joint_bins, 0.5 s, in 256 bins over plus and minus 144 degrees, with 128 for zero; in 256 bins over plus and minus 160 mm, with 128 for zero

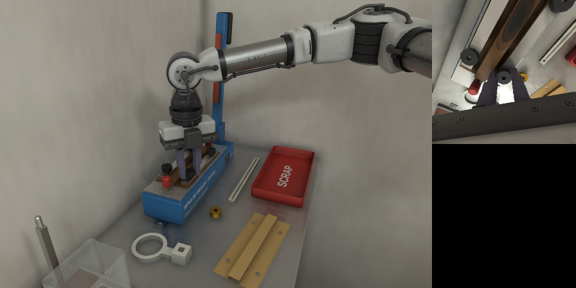R joints 40 99 -100 94 -82 80 73, 781 52 95, 0 -1 -100, -37 -93 1, 24. Torso joints 688. Base. Camera 345 406 428, 64 -64 -43, -71 -71 0

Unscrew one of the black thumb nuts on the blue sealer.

128 126 130 128 126 129 72 32 128 128 128 128
